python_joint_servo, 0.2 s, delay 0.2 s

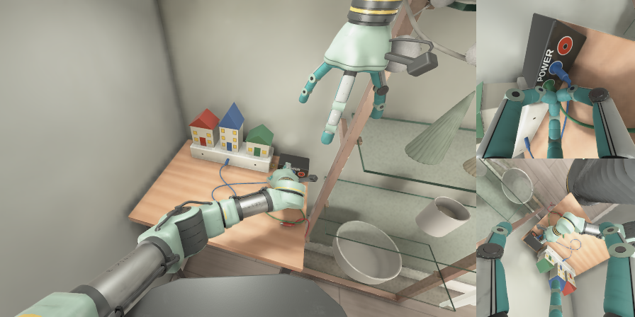R joints 124 39 -92 98 -110 133 103, 446 -207 408, 0 -1 -100, 0 100 -1, 142, tips 0 -82 147, 71 41 147, -71 41 147. L joints 54 -13 -79 64 20 -78 143, 624 -195 37, 81 -17 -56, -53 -64 -56, 1, tips 0 9 134, 4 -3 131, -8 -7 134. Torso joints 371. Base. Head -2 43. Camera 109 -5 611, 73 -3 -68, -4 -100 0
right.servo_j([2.161, 0.685, -1.613, 1.711, -1.924, 2.316, 1.800])
right.gripper.move(0.142)
right.move_thumb(0.000, -0.082, 0.147)
right.move_index(0.071, 0.041, 0.147)
right.move_middle(-0.071, 0.041, 0.147)
left.servo_j([0.942, -0.226, -1.384, 1.108, 0.352, -1.367, 2.495])
left.gripper.move(0.001)
left.move_thumb(0.000, 0.009, 0.134)
left.move_index(0.004, -0.003, 0.131)
left.move_middle(-0.008, -0.007, 0.134)
torso.move(0.371)
base.move(0.000, 0.000, 0.000)
head.move(-0.042, 0.746)

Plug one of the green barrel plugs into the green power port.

right.servo_j([2.159, 0.688, -1.611, 1.708, -1.921, 2.315, 1.796])
left.servo_j([0.941, -0.225, -1.384, 1.111, 0.351, -1.369, 2.496])
left.gripper.move(0.000)
left.move_thumb(0.000, -0.003, 0.125)
left.move_index(-0.006, 0.003, 0.122)
left.move_middle(0.007, 0.004, 0.120)
